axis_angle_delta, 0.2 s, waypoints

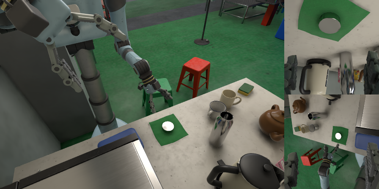R 647 35 606, 4 53 -85, 10 -84 -53, 104. L 427 299 151, 53 23 -82, -41 91 0, 104. Camera 939 10 768, -70 25 -67, 39 92 -7

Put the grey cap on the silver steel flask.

right position: 0.0 0.0 -2.0
left position: -0.1 -0.1 -2.0
